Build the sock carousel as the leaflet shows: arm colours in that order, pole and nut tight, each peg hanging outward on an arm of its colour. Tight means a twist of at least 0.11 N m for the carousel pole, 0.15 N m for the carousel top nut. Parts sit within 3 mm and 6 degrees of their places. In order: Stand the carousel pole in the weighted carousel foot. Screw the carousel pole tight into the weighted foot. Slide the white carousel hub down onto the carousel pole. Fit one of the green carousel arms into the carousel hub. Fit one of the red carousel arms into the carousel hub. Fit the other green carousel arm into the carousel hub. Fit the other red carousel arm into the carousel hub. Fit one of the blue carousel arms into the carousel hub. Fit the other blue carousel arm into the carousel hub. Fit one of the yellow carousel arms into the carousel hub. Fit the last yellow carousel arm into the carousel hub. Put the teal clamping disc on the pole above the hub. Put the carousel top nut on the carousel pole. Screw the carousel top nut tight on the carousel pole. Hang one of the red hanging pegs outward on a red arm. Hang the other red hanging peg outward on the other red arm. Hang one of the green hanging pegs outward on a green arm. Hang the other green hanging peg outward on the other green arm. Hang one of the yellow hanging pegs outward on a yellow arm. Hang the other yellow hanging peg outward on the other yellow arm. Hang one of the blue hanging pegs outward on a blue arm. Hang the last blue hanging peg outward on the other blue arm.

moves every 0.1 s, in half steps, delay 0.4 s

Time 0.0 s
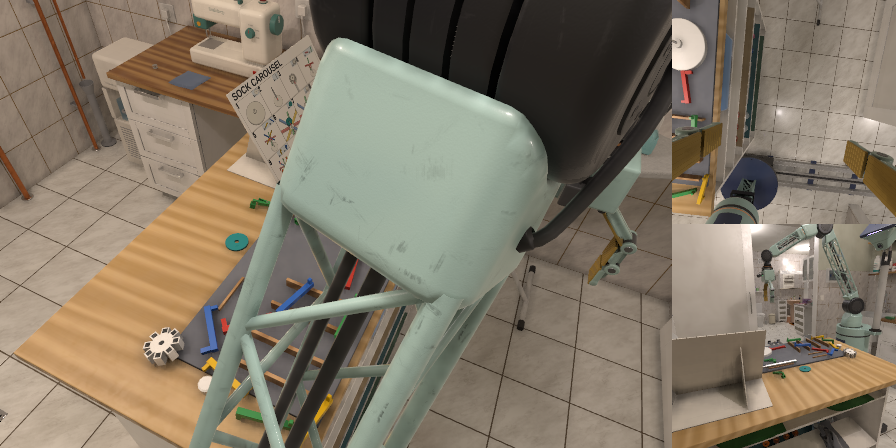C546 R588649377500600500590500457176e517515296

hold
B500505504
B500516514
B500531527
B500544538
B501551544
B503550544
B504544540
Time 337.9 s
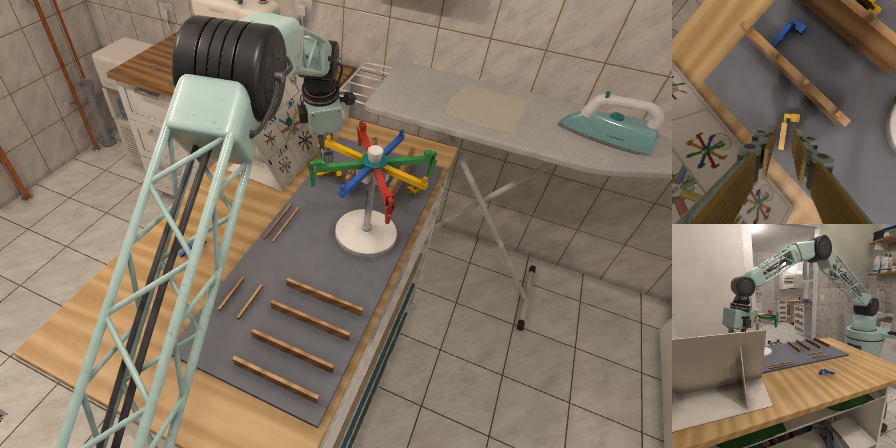C546 R499704511508598519521517404026e468574390

R501540508
R501526506
R500510503
hold
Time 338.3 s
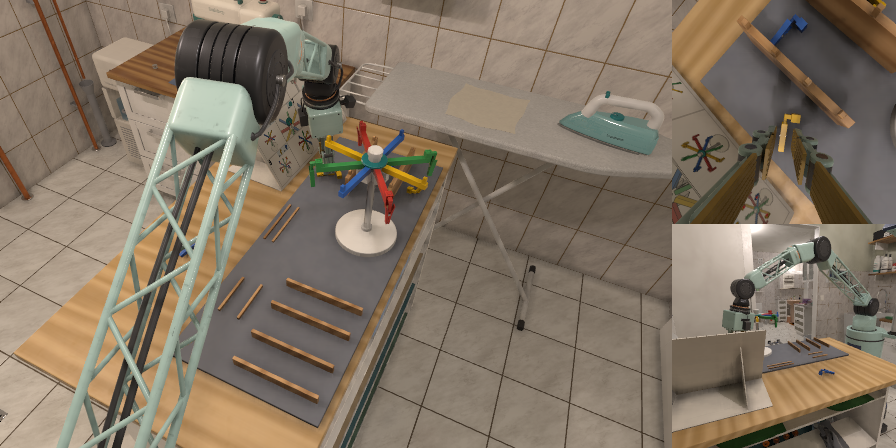C546 R500708512508598519521517404026e469576391

hold
hold
R500500500502500501474
hold
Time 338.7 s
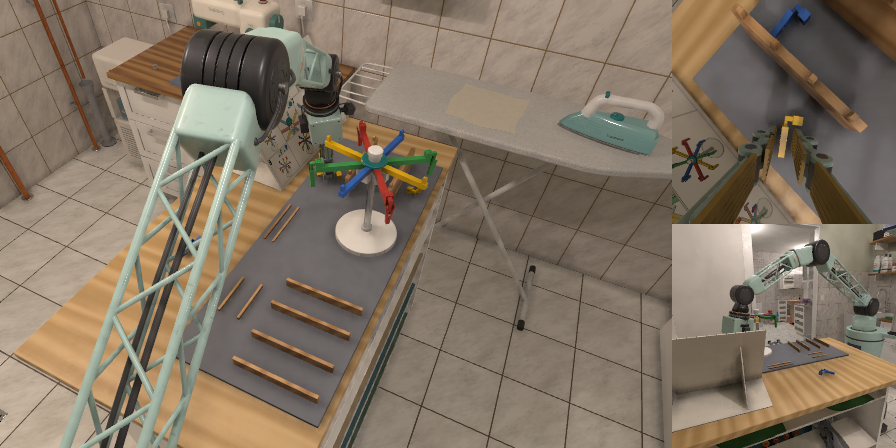C546 R500712513508598519521517404026e469580393

R500500500500500500500
R500500500
hold
hold
hold
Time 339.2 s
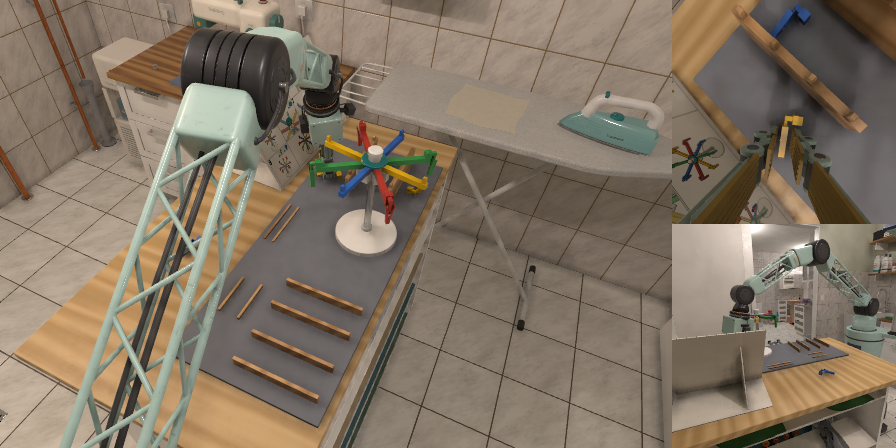C546 R500712513508598519521518404016e469579393

hold
R494470498500492497500
R485444493498482493500
R471448482495468486500
R457480474492454484500
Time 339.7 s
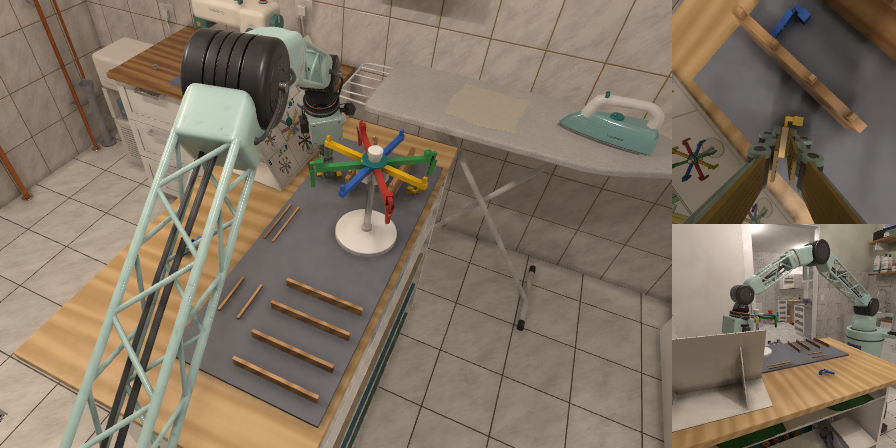C546 R500712513508598519521517404009e469579393

R445494463489444481500
R441490452487440485500
R438494442483436487500
R441498432479436491500
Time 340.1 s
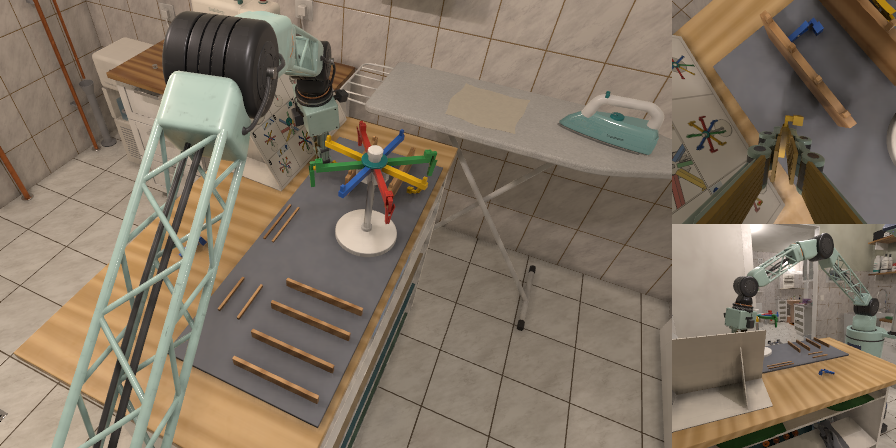C546 R497704511510598520535515408009e466573389

R441500419478436496500
R445500412477436500500
R447502401475436503500
R451504394474436505500
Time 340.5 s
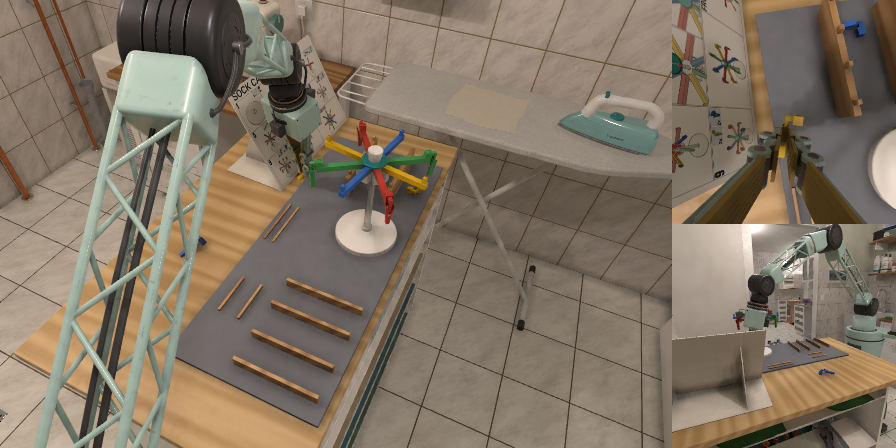C546 R483703500514597517578500437009e457563384

R456502387475438509500
R462500382477438513500
R470500376479436514500
R479502373482438517500
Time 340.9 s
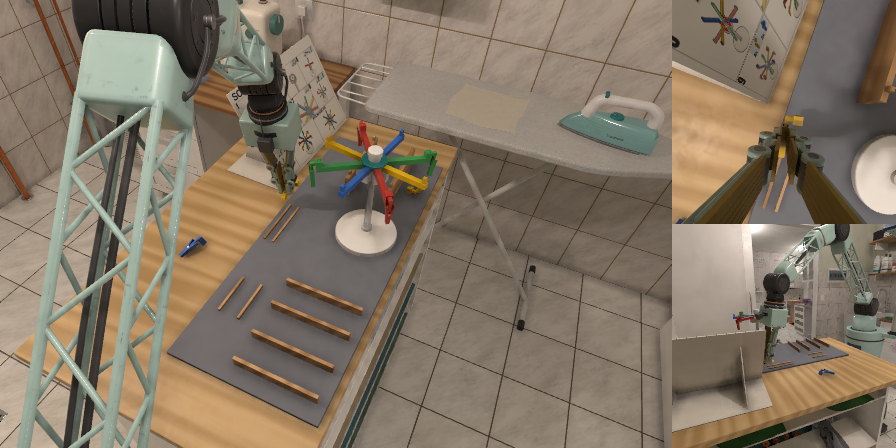C546 R471703479510599509598492483009e452553376

R491504377487442517500
R502508386491448518500
R513510404497460520500
R519516429500474523500
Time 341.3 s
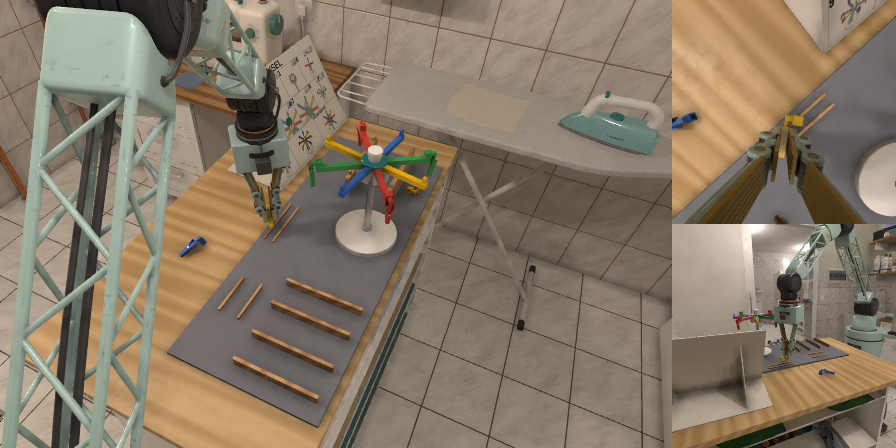C546 R463703453502600501595498532009e451542366

R522528459500488520500
R516536482501498516500
R509526495
hold
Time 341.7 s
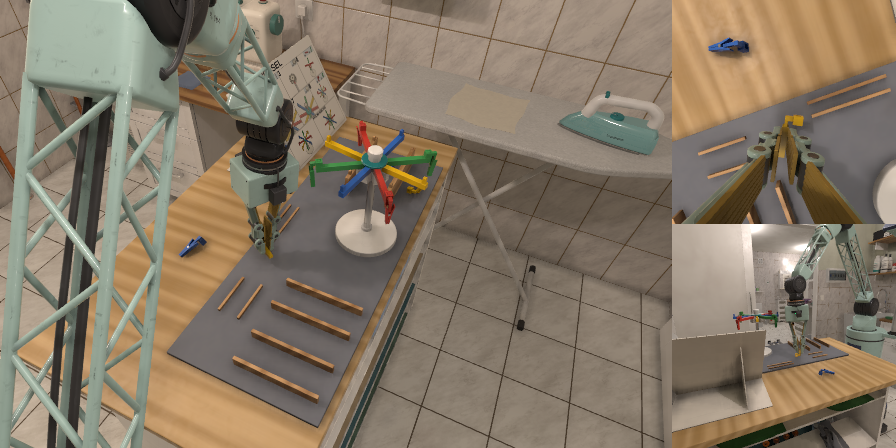C546 R464705431490600498577509563009e456534356

hold
hold
hold
R500502500
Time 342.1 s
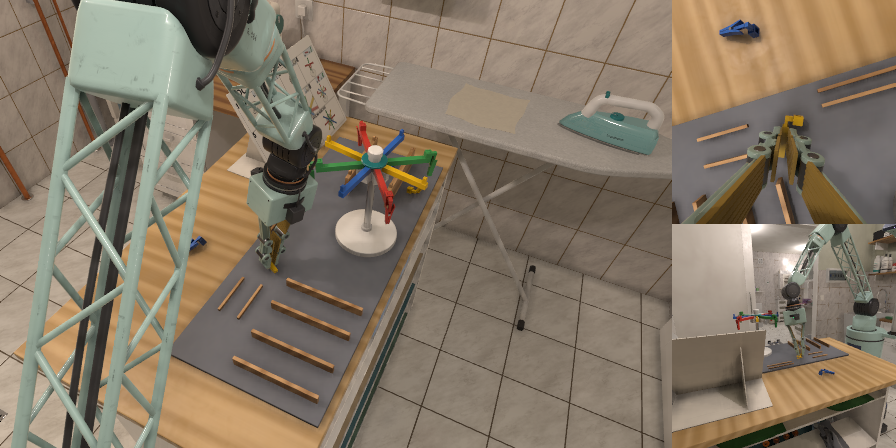C546 R467711426481598498574516565009e464536356

R499506502
R499510502
R500512500503500500500
R500508500
hold
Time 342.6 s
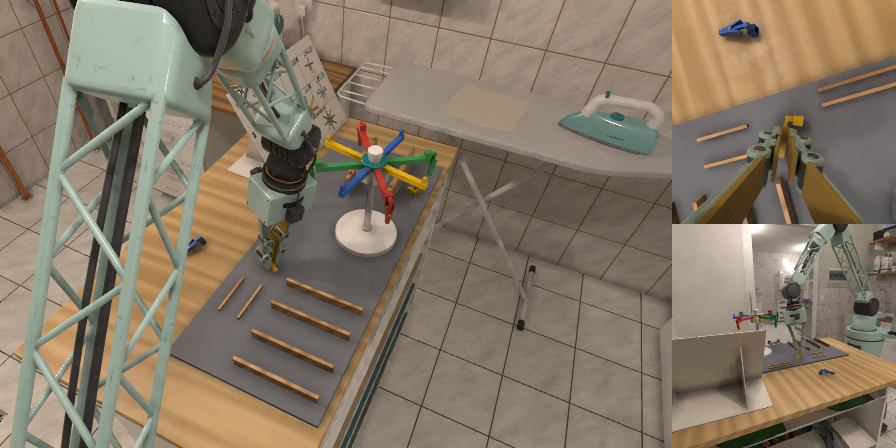C546 R467710427481598498575515565009e464536356

R500500500
R500500500
R500500500500500500500
hold
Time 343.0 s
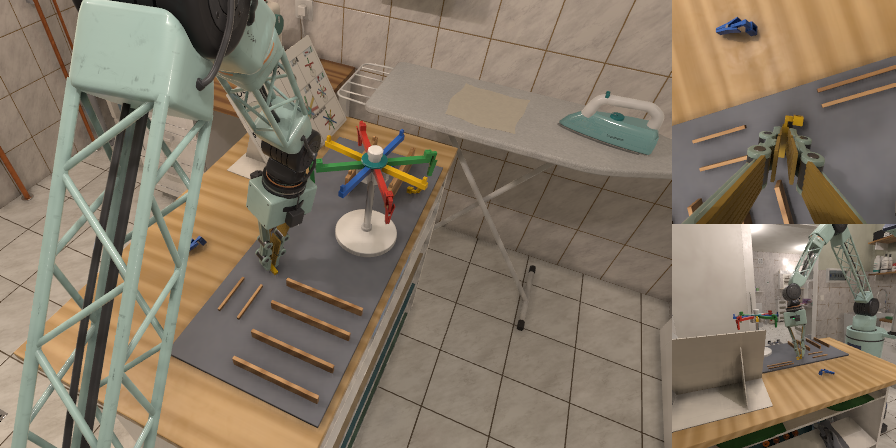C546 R467712427481598500575514565009e464536357

hold
hold
R500500500500500500515
R500500500500500500513
hold
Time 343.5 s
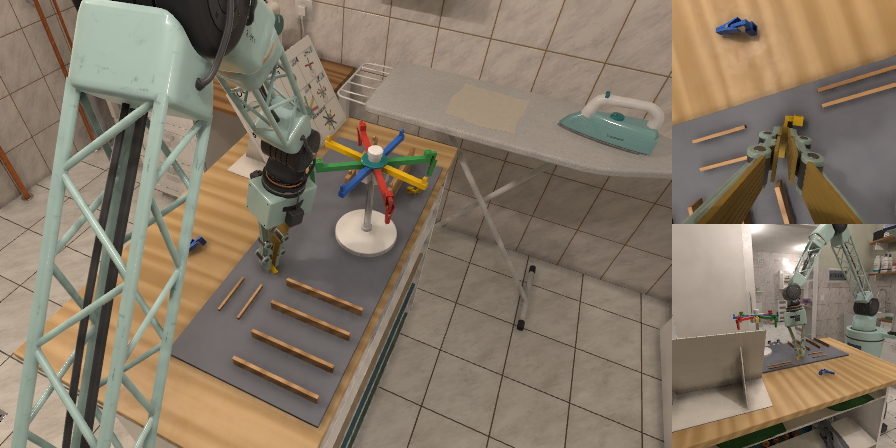C546 R467712427482598499575515565009e464536357

hold
hold
hold
hold
hold
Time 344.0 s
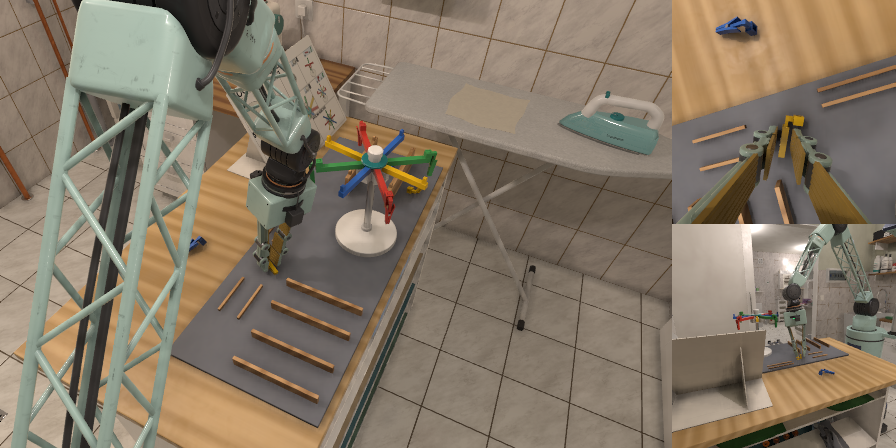C546 R467712427482598499575515565022e464536357

R504466501496506499521
R509438505491516498500
R504444508484530498500
R497478510475542496500
R491496511471548492500
R490496513471552488500
